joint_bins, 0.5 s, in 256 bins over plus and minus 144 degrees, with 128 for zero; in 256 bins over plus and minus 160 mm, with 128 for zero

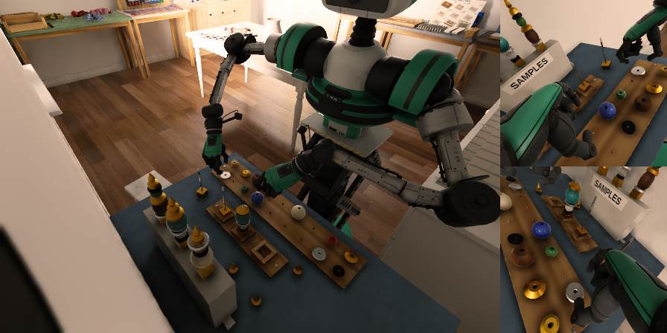R joints 37 83 -62 117 95 -29 -13, 381 -233 51, -13 23 -96, 80 60 3, 31, tips 15 15 108, 16 79 109, 6 44 74, -10 40 66, -22 39 60. L joints 47 48 -65 131 40 -63 54, 366 7 119, -12 -24 -96, -88 47 -1, 30, tips 16 -16 107, 16 -78 108, 6 -44 74, -10 -40 66, -21 -39 60. Torso joints 294. Base. Camera 797 381 702, -50 -56 -66, -75 66 1

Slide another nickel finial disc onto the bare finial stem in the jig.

128 128 128 128 128 128 128 84 128 128 128 128 128 128 128 128 128 128 128 128 128 128 128 124 130 124 129 126 134 122 79 128 128 128 128 128 128 128 128 128 128 128 128 128 128 128 128 128 128 128
